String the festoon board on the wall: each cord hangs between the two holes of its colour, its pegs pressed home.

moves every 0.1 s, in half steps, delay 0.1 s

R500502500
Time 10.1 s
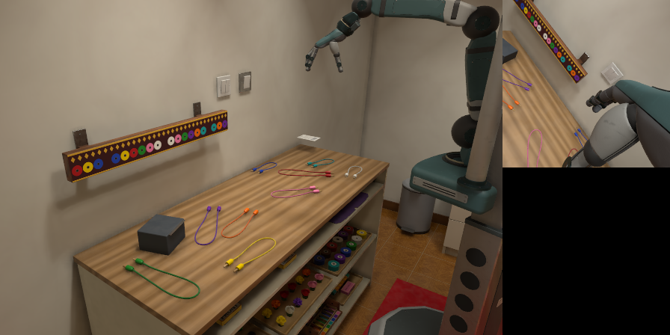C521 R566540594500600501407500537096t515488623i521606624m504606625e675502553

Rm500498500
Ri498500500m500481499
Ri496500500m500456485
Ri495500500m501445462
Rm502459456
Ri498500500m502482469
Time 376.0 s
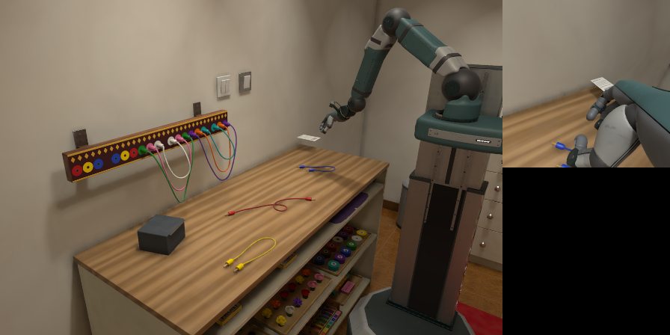C521 R583623676444583503504498600015t517525607i517568608m506544574e634502616

hold
R498506501
R491528504
R481554511500498500500
R471580529
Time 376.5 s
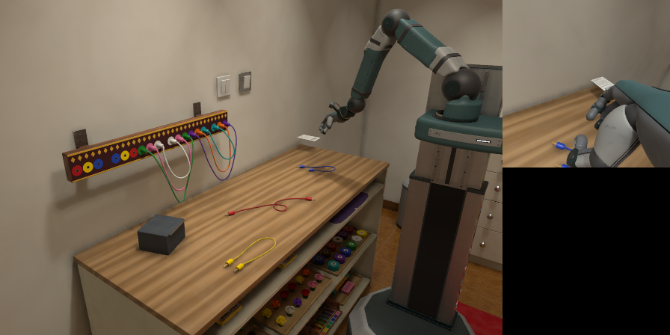C521 R582625677444583503503499600015t517525607i517568608m506544574e633504617

R467600544
R469614552
R471618553
R476616544
R482608532
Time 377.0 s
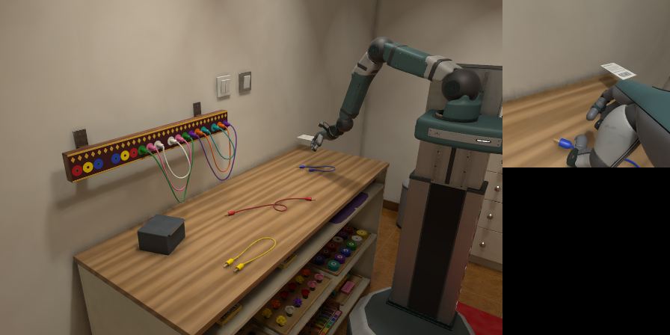C521 R573651688444583502503499600015t517525607i517568608m506544574e626531627

R491586519
R500562509
R502532504
R503512501
hold
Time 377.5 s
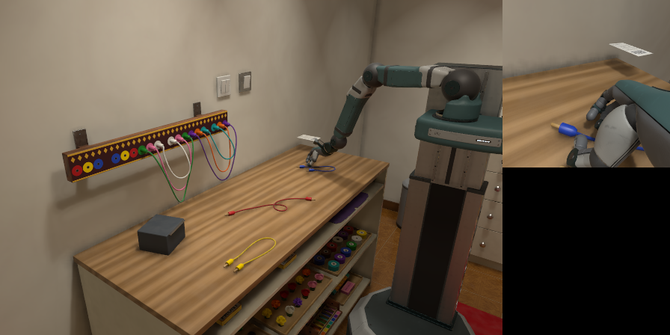C521 R570671692444583503503499600015t517525607i517568608m506544574e625552629

hold
R486500502499496498500t500502500
R470500501500494496500t500506498i501495498m500500499
R465506501500492496500t500503500i500497500m500500501
R471514500500494496500t500507497i501493497m500500499
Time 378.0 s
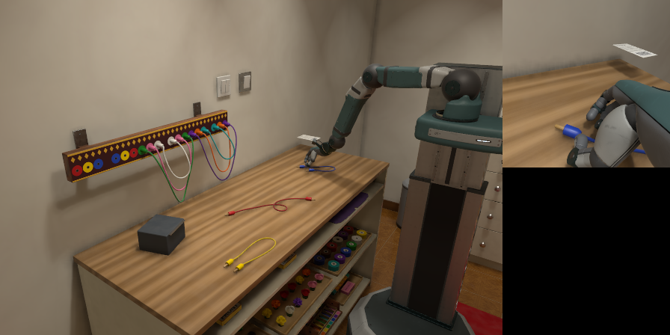C521 R568671692445584501500499600013t517527606i517567607m506544574e624552628

R485522500499496498500t500498501i500500501m500500501
R496526500t500504498i501494498m500500498
R499518498t500497502i499503502m500500501
hold
Rm500500501
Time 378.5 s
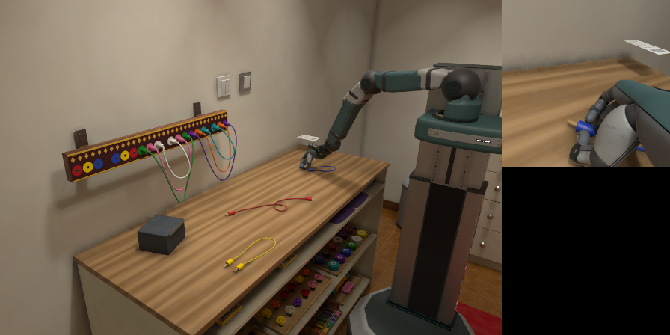C521 R564675692447585499497499600006t517532605i518562606m506543573e622558627

Rt500498500i500501500
Rt500505500i501495500
R501506502
R501508502t500504500i500495500
R500508500t500502500i500495500
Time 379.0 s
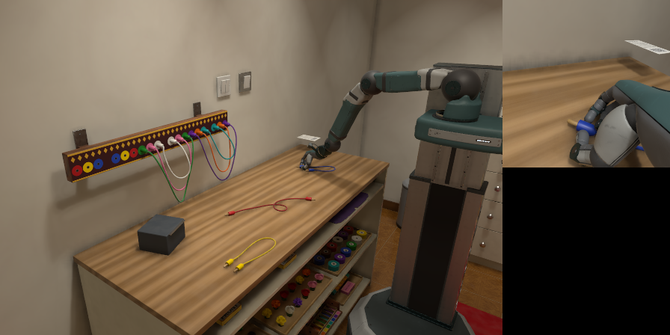C521 R564676692447585500497499600005t517533607i518561608m506543574e622559627

Rt500498499i500499499
Rt501501498i501496498m500500498
Rt501503498i501495498m500500497
Rm500500497
Rt500504499m500500497
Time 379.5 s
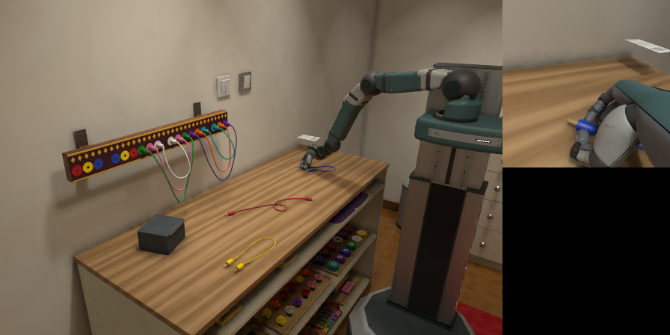C521 R564676692447585500497499600003t518533606i518559607m506543572e623559627

R500502500m500500497
Rm500500497
Ri501495498m500500497
hold
Rm500500497
hold
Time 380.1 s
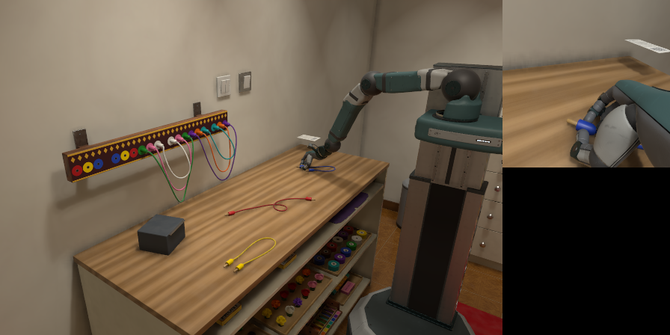C521 R564676692447585500497499600003t518533606i519559608m506543567e623559627

R500498500t500504498m500501498
R500474500t500508496i501491496
R500446500t501510495i502490494m500501499
R500414500493506503500t501511495i502489494m500501499
R501390502485514507500
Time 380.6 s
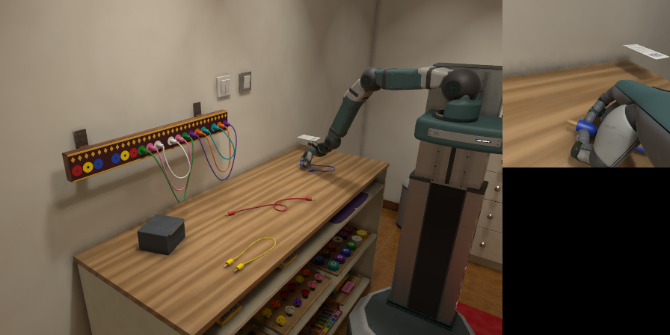C521 R564670692447585500497499600003t518533606i518559608m506544564e622553627

R501374502481520511500
R500368500477524513500m500500499
R500368500475526513500
R500368500475528512500
R502366499475528512500
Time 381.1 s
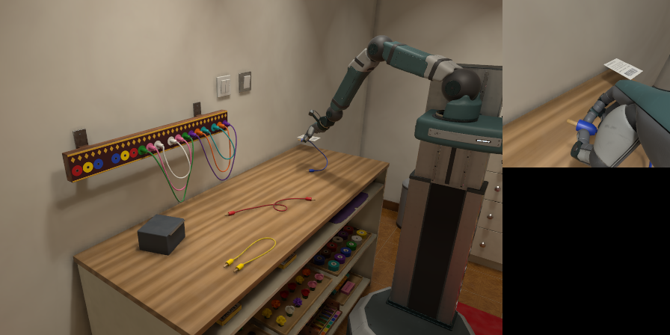C521 R564637692438578496515516598003t518534606i518558608m506545563e625523624

R500366500475528512500
R500368500476526511500
R499368498480524509500
R496366502483518506500
R491372509485516505500
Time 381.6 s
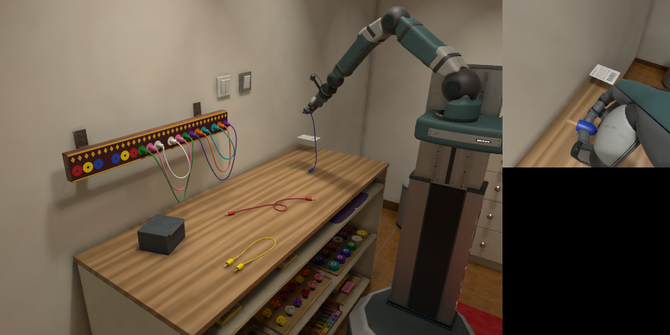C521 R564601692429570497534538586003t518534606i518558608m506545562e633499613

R483406521477528508500
R474440529468542512500
R469462534466550513500
R471468533468548512500
R477462526476538509500
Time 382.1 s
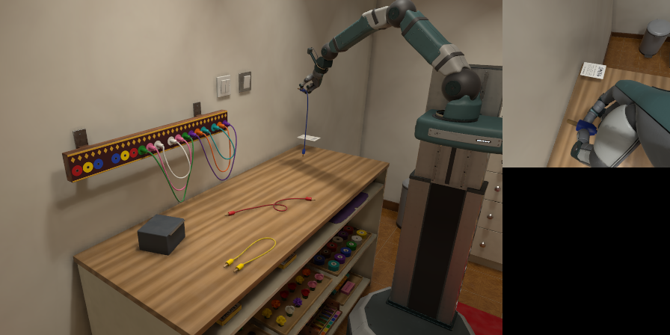C521 R559578698423564504553560560003t518534606i518558608m506545562e634495610

R484456518485526505500
R491470509492512502500
R496490502
hold
hold
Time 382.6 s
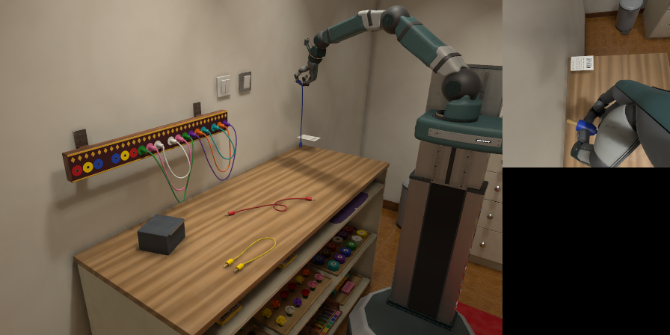C521 R555569703422562512561569540003t518534606i518558608m506545562e631500613

hold
hold
hold
hold
hold
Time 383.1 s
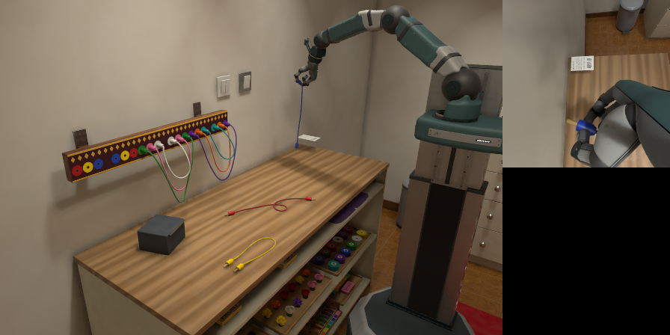C521 R555569703422562512561569540003t518534606i518558608m506545562e631500613

B501500500
B504500500
B510500500
B517500500
B524500499
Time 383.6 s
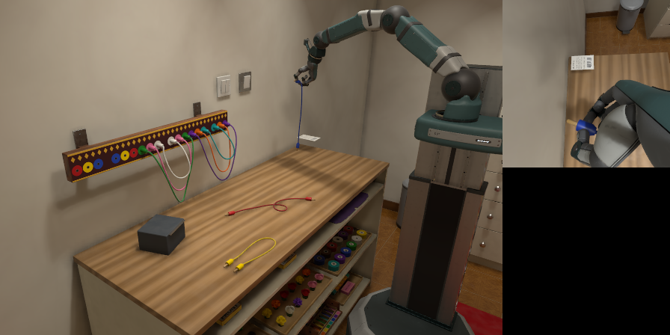C521 R554570701422562511561569540003t518534606i518558608m506545562e630500611

B530500499
B536500499
B541500500
B546500500
B551500500
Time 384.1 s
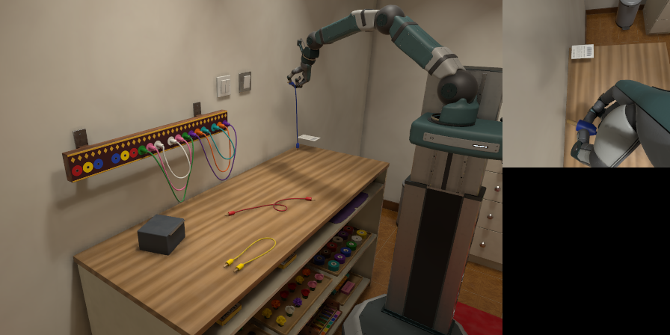C521 R542569686422562512561569540003t518534606i518558608m506545562e617500594

B556500500
B561500500
B563500500
B567500500
B569500500
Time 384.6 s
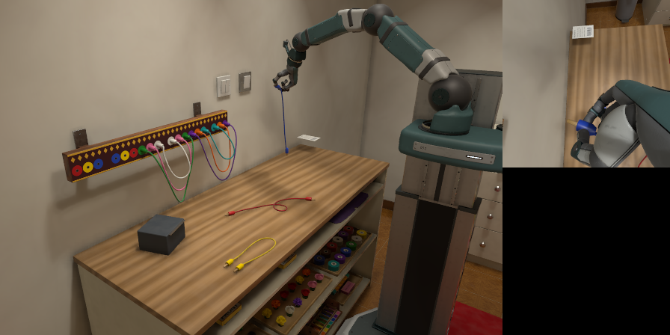C521 R523569661422562512561569540003t518534606i518558608m506545562e597500568

B571500500
B573500500
B574500500
B574500500
B574500500
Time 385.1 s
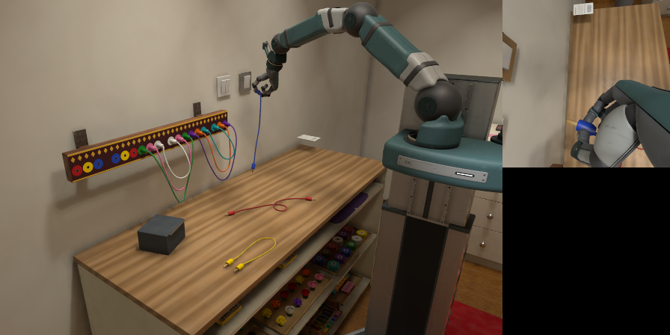C521 R502569633422562512561569540003t518534606i518558608m506545562e578500543

B574500500
B572500500
B571500500
B569500500
B566500500
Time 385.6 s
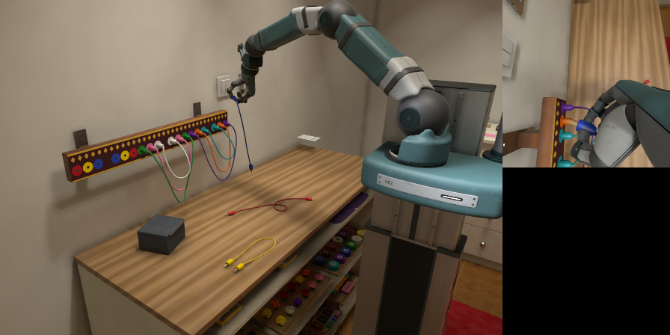C521 R478569601422562512561569540003t518534606i518558608m506545562e555500512

B562500500
B558500500
B555500500
B550500500
B545500500
